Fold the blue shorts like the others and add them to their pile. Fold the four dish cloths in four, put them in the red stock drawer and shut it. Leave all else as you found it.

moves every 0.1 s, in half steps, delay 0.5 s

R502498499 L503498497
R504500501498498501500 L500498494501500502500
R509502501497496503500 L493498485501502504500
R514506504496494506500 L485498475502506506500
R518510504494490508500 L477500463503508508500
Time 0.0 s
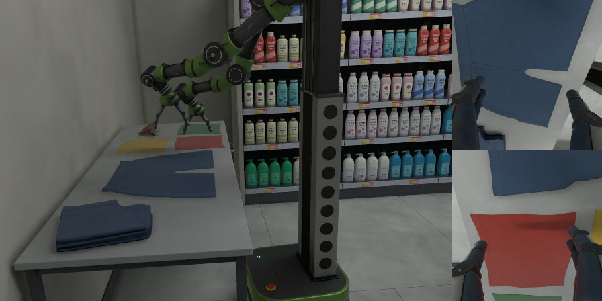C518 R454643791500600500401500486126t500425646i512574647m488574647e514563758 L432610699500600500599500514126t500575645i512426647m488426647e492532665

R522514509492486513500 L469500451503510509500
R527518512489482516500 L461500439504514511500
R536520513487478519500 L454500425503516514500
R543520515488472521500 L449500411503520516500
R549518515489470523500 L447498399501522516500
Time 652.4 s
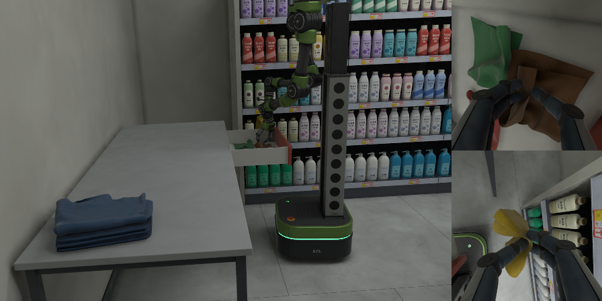C518 R562660960477590536499463593000t500495644i512508646m488508646e634593894 L550691887458591498588541523011t500514646i512486647m488486647e599596818

Li500506500m500506500
Lt500498499i500504499m500504499
Lt500486493i500512494m500512494
Lt500475485i500521489m500520489
Lt500468479i500526485m500526485
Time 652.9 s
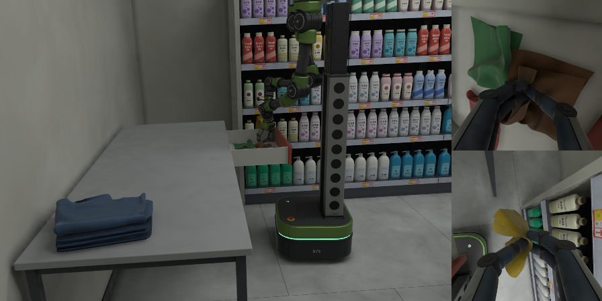C518 R562660960477590536499463593000t500495644i512508646m488508646e634593894 L550691887458591498588541523000t500507646i512493647m488493647e599596818

hold
hold
hold
hold
hold
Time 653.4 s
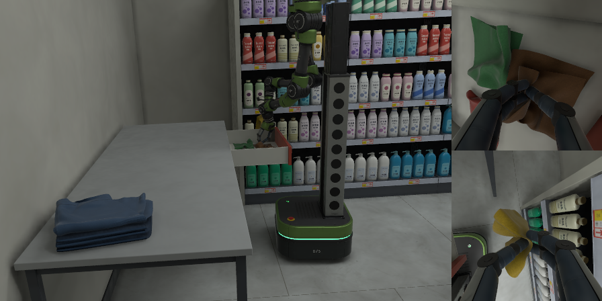C518 R562660960477590536499463593000t500495644i512508646m488508646e634593894 L550691887458591498588541523000t500506646i512496647m488495647e599596818

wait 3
L499498498
L497496497501500497500
L495492497500500494500
L493490498501500491500
L489486499501500489500
L487486498501500485500
L481486500501500483500
L480486498500500481500
L478488497499500479500
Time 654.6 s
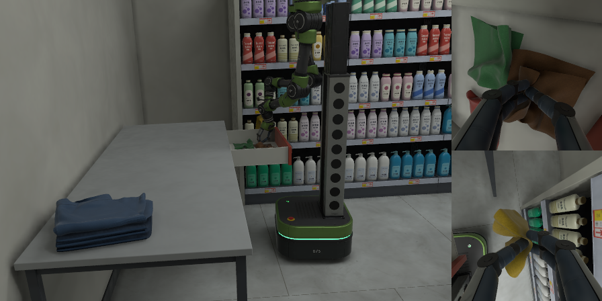C518 R562660960477590536499463593000t500495644i512508646m488508646e634593894 L550690887460592498589539523000t500506646i512496647m488496647e598596818

L476488497501500478500
L476492497501500478500
L474492498501500478500
L474496498501500478500
L474496498501500478500
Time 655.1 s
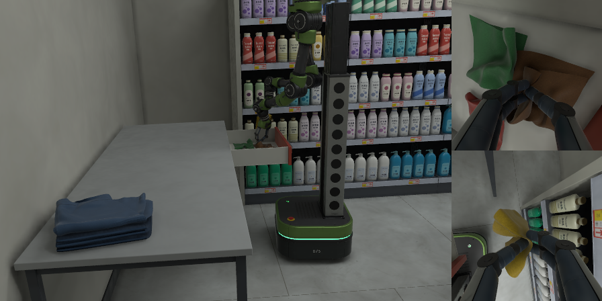C518 R562660960477590536499463593000t500495644i512508646m488508646e634593894 L546688887470596498593529523000t500506646i512496647m488496647e594595821

L476498497502500480500
L480498496501500483500
L484500497501500485500
L486500496500500487500
L489500499501500489500
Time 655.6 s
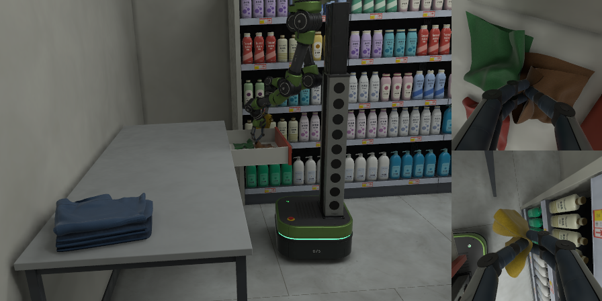C518 R562660960477590536499463593000t500495644i512508646m488508646e634593894 L541687887486599499596514523000t500506646i512496647m488496647e585592827

L493500498
L496500499501500496500
L497498499
hold
hold
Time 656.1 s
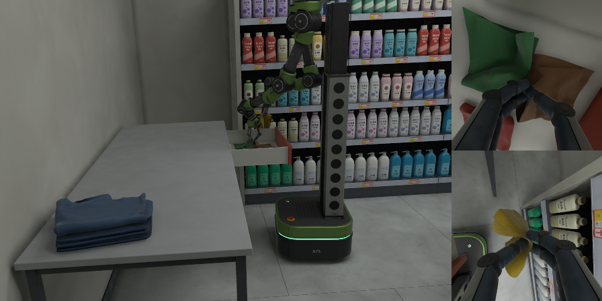C518 R562660960477590536499463593000t500495644i512508646m488508646e634593894 L538687886497600500597503523000t500506646i512496647m488496647e577588832

L501498497500498500500
L501498497500494500500
L501500497499490498500
L502498499499488498500
L500498500499484498500
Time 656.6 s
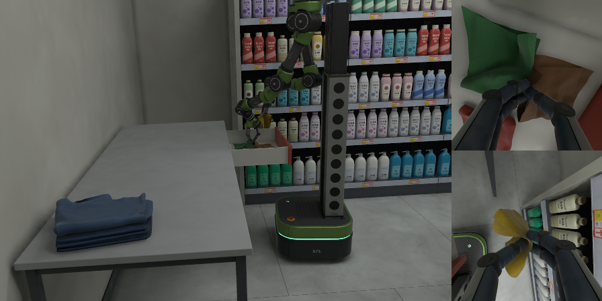C518 R562660960477590536499463593000t500495644i512508646m488508646e634593894 L537687887500600500597500523000t500506646i512496647m488496647e575587833

L500498500499482498500
L499498498499478498500
L499496498501474496500
L499496498501472496500
L499496498501472496500
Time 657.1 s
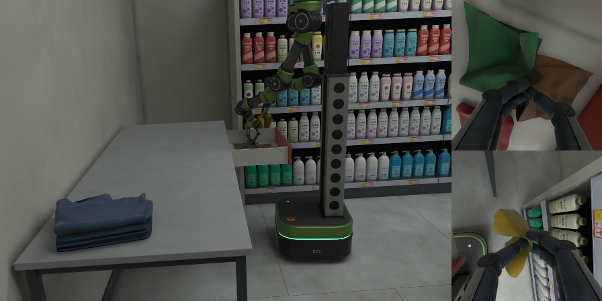C518 R562660960477590536499463593000t500495644i512508646m488508646e634593894 L537687886501600500596499529000t500506646i512496647m488496647e575587832

L499498498499472496500
L501498497499472496500t500470481
L500496500499474498500
L500496500499476498500
L500496500501480497500
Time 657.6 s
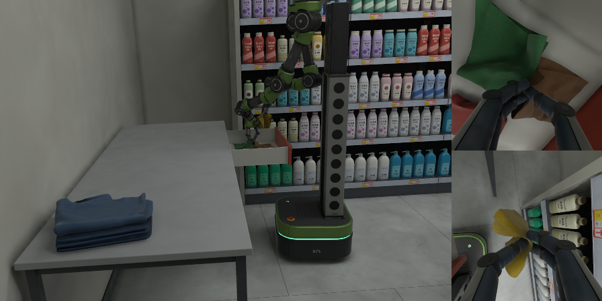C518 R562660960477590536499463593000t500495644i512508646m488508646e634593894 L536686886504600500589497546000t500506646i512496647m488496647e576588830

L499498498501482497500
L501498497499486498500
Lt500471481i500524486m500524486
L497498499500494500500t500479488i500516491m500516491
L496496499t500497496i500501497m500500497
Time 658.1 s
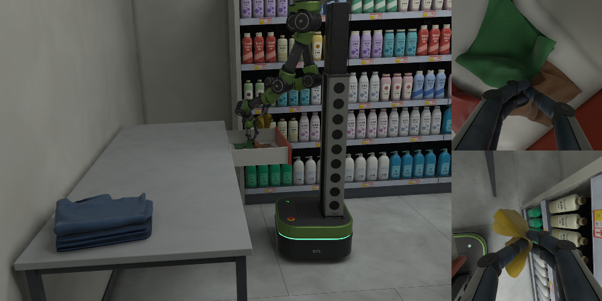C518 R562660960477590536499463593000t500495644i512508646m488508646e634593894 L536686887506600500579495561000t500505646i512496647m488496647e578589828

L493494498t500510499i500490499m500489499
L493490498t500513500i500489499m500487499
L493486498t500514501i500488500m500488500
L493482498500502500500t500506501i500494501m500494501
L496478499499506503500
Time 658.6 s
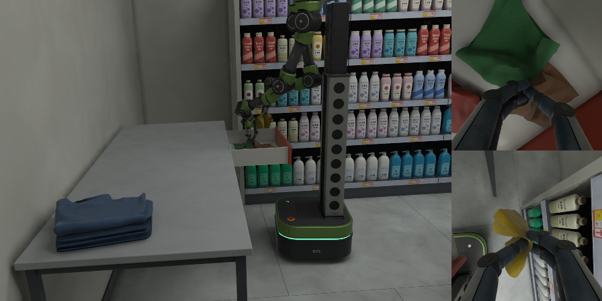C518 R562660960477590536499463593000t500495644i512508646m488508646e634593894 L536686886507600501575494566000t500505645i512495647m488496647e578590827

L499476498500510506500t500498501i500501501m500501501
L504474499499516509500t500496499i500504499m500503499
L508474499499520511500t500498500i500502500m500502500
L515476499498522513500
L519478500498524513500m500499500
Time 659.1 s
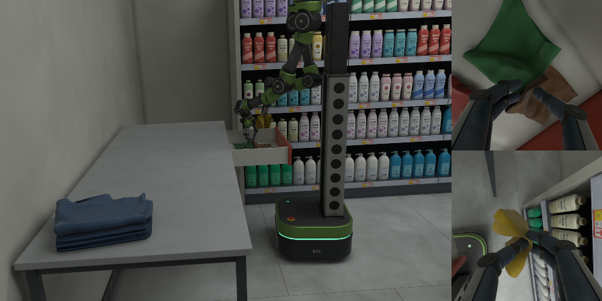C518 R562660960477590536499463593000t500495644i512508646m488508646e634593894 L534683886507600501575495566018t500518645i512483647m488483646e578590827

L523478501498524513500t500497499i500503499m500502499
L527480499499524511500t500499500i500501500m500501500
L528482501499520511500
L529486499499518511500m500499500
L525488500501514508500m500501500
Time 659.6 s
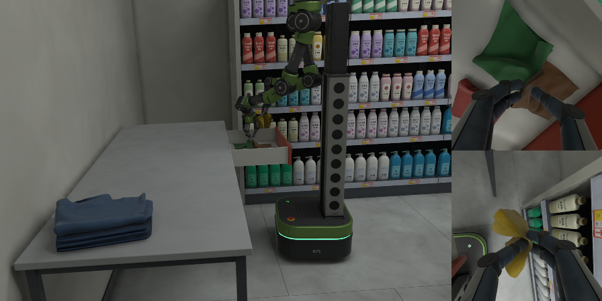C518 R562660960477590536499463593000t500495644i512508646m488508646e634593894 L535678886499600499583501555014t500516645i512485647m488485647e583592825

L521492499500510506500
Lm500501500
L508498499
L504500499500502500500
hold
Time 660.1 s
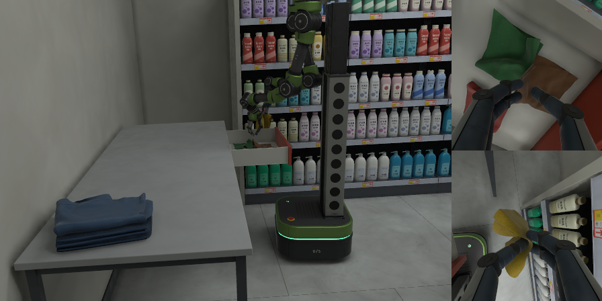C518 R562660960477590536499463593000t500495644i512508646m488508646e634593894 L540675887491600499590508542012t500515645i512486647m488485646e589594822

L502498499
hold
L504500501
L509504501498504501500
L514508504499506503500
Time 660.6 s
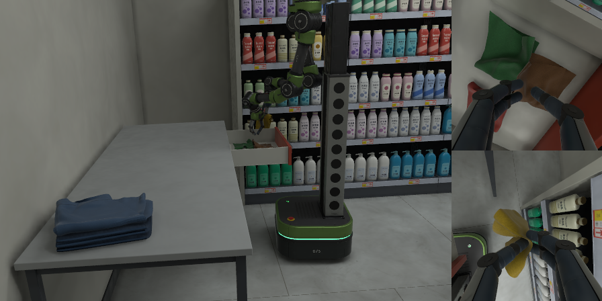C518 R562660960477590536499463593000t500495644i512508646m488508646e634593894 L542674887490599500591510540011t500515645i512486647m488486646e590594821

L516512505499510503500
L522518508499514503500
L524522509497518503500
L524526509497520505500
L522530509497522505500
L519532506497522505500
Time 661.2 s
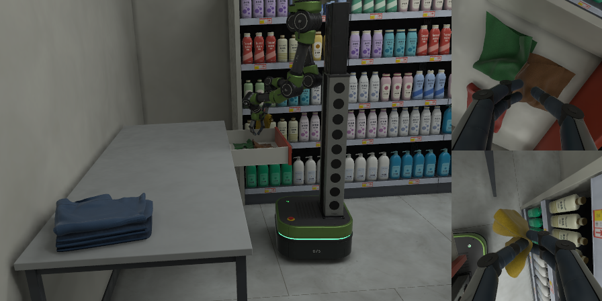C518 R562660960477590536499463593000t500495644i512508646m488508646e634593894 L543676888489599499592511537011t500515645i512486647m488486646e591594822

L514532504497520503500
L508534504499516503500
L503536501
L502534499
L499532498
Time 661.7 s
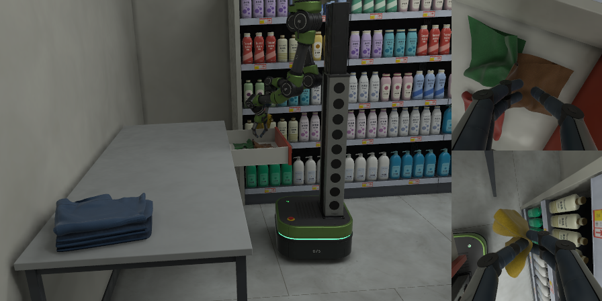C518 R562660960477590536499463593000t500495644i512508646m488508646e634593894 L547681889486599499596514524011t500515645i512486647m488486646e591594824

L499526498
L497522499
L497514499
hold
hold
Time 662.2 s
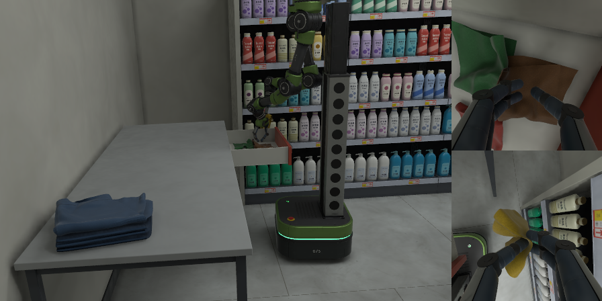C518 R562660960477590536499463593000t500495644i512508646m488508646e634593894 L548688890485599499597515517012t500515645i512486647m488486646e588593828

hold
hold
hold
hold
L502500499
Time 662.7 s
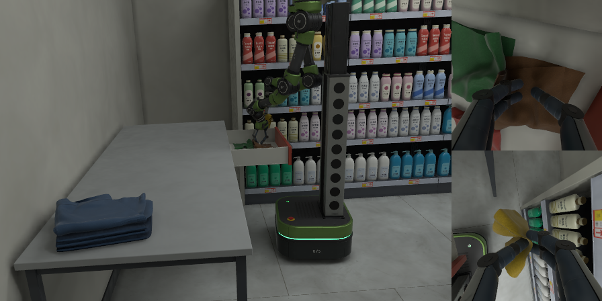C518 R562660960477590536499463593000t500495644i512508646m488508646e634593894 L547692890485599499597515517012t500515645i512486647m488486646e587592829

L502502499
hold
L501502497
hold
L501502497
hold
L502502499
hold
L502502499
hold
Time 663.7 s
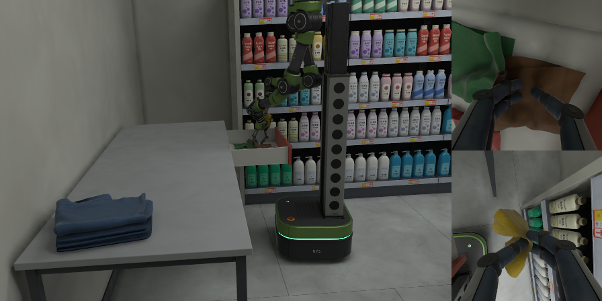C518 R562660960477590536499463593000t500495644i512508646m488508646e634593894 L547692890485599499597515517012t500515645i512486647m488486646e586592830

hold
hold
hold
L499500498
L499502498
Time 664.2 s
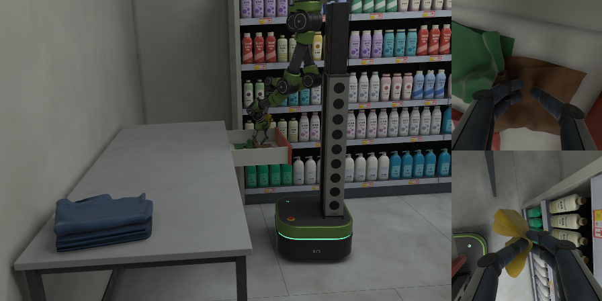C518 R562660960477590536499463593000t500495644i512508646m488508646e634593894 L547693890485599499597515517012t500515645i512486647m488486646e586591830

hold
L502504499
hold
L502504499
hold
L502504499
hold
L501504497
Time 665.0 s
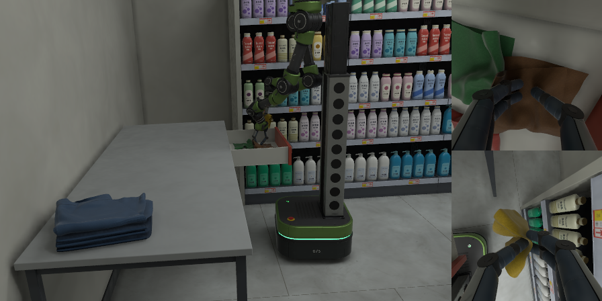C518 R562660960477590536499463593000t500495644i512508646m488508646e634593894 L547694890485599499597515517012t500515645i512486647m488486646e586591830

L501504497
hold
L502502499
hold
hold
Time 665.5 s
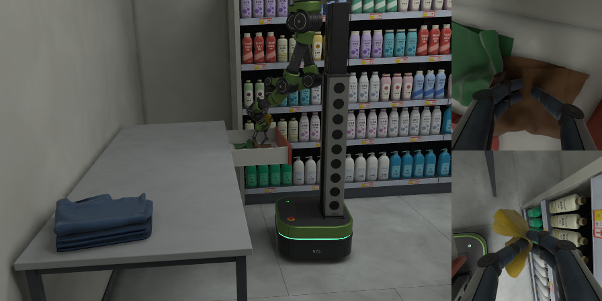C518 R562660960477590536499463593000t500495644i512508646m488508646e634593894 L547694890485599499597515517011t500515645i512486647m488486646e585591831

hold
Lt500503500i500498500m500497500
L504500499t500504500
Lt500507501i500496500m500496501
L506500498m500497500
Lt500508501i500495500m500496500
L506502498t500507501
L506502498t500509500i500495500m500496500
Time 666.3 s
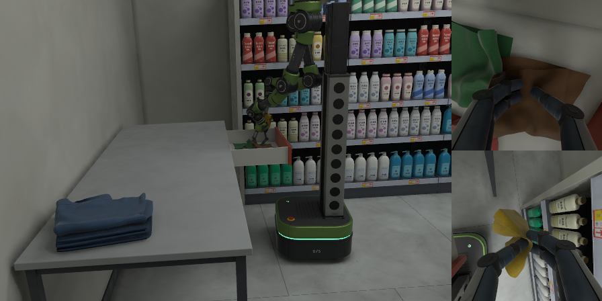C518 R562660960477590536499463593000t500495644i512508646m488508646e634593894 L547695890485599499597515517014t500516645i512485647m488485646e585591831

L506500498i500497500m500497500
L506500498t500510501i500496500m500496500
L506500498t500508501
L506502498t500509501i500496500m500495500
L506502498
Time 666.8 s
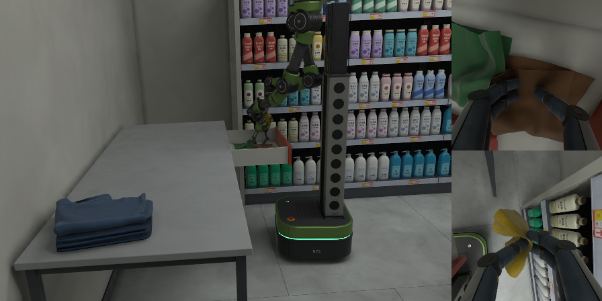C518 R562660960477590536499463593000t500495644i512508646m488508646e634593894 L548695890485599499597515517025t500522645i512480647m488480646e585591831

L506502498t500508501i500496500m500495500
L506502498m500497500
L506500498t500508501i500496500m500496500
hold
L505502496t500508500i500495500m500496500
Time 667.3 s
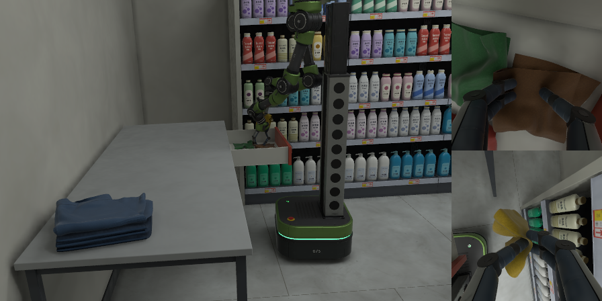C518 R562660960477590536499463593000t500495644i512508646m488508646e634593894 L548695890485599500597515517038t500530645i512475647m488475646e586591831

L505502496t500507500
L506502498t500508500i500495500m500496500
L506500498t500506500i500497500
L506502498
Lt500503500i500501500m500501500
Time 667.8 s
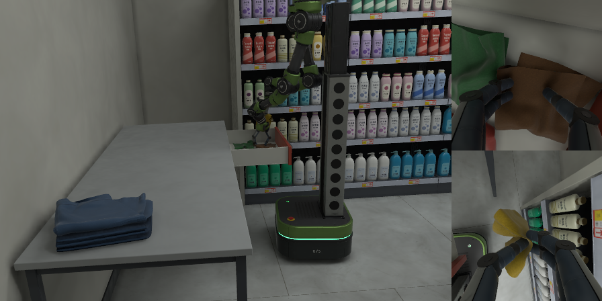C518 R562660960477590536499463593000t500495644i512508646m488508646e634593894 L549694890485599500597515517049t500536645i512470647m488470646e586591830

L503502497t500494500i500505499m500505500
Lt500487498i500510498m500509498
Lt500481497i500513497m500513497
Lt500486498i500510498m500510498
Lt500505502i500491502m500491502
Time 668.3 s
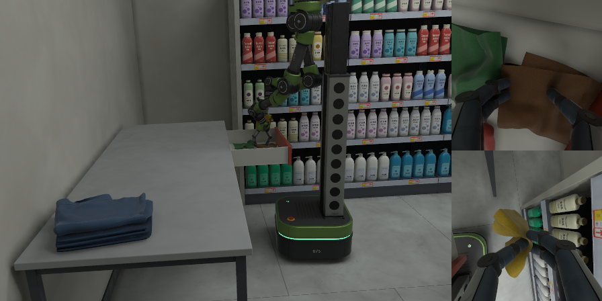C518 R562660960477590536499463593000t500495644i512508646m488508646e634593894 L550694890485599500597515517057t500541645i512466647m488466646e587591830

Li500488502
Lm500488502
Lt500506500
Lt500505500
hold
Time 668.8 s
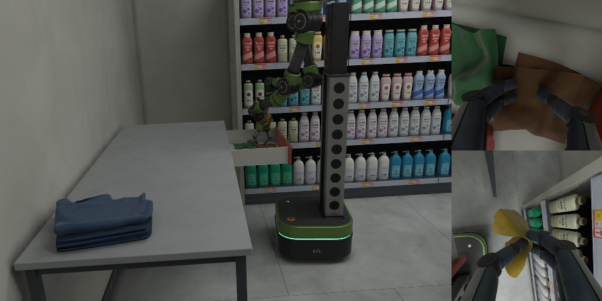C518 R562660960477590536499463593000t500495644i512508646m488508646e634593894 L550695890485599499597515517031t500525643i512477645m488477645e587592830

hold
L500498500501500496500t500503501
L500496500503500491500
L499494503504500486500
L497494503503500484500
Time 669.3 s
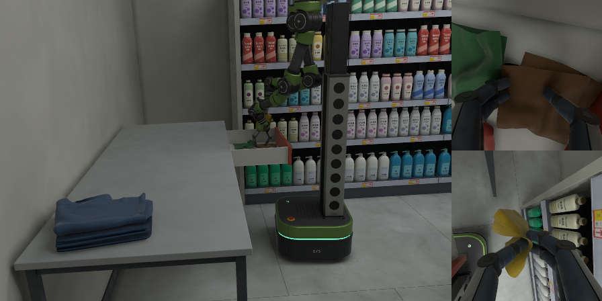C518 R562660960477590536499463593000t500495644i512508646m488508646e634593894 L550695890485599499597515517052t500535645i512466646m488466647e587592830

L495496504503502484500t500499500
L497498503503502482500t500498500
L495498504504500482500
L497498503504500482500
L496500501505500484500
L498500501503500484500
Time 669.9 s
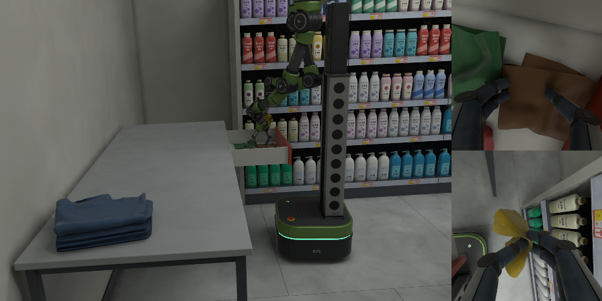C518 R562660960477590536499463593000t500495644i512508646m488508646e634593894 L550694891493600501598507517055t500538646i512466646m488466647e583590833

L499500498503500489500
L501502497
L501504497
L501504497
hold
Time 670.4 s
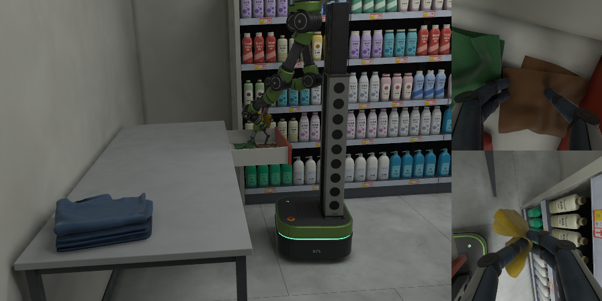C518 R562660960477590536499463593000t500495644i512508646m488508646e634593894 L549694892505600504599494516053t500536646i512466646m488466647e574584839

hold
L502500499
hold
hold
hold
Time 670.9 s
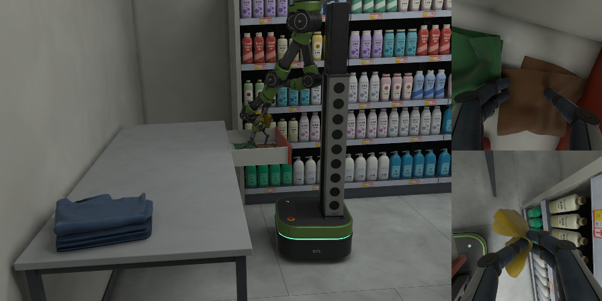C518 R562660960477590536499463593000t500495644i512508646m488508646e634593894 L549695891509599505598490516053t500536646i512466646m488465647e570581842

L504500499
L504500501
L507500502
L510500505
L513500506
L513500506
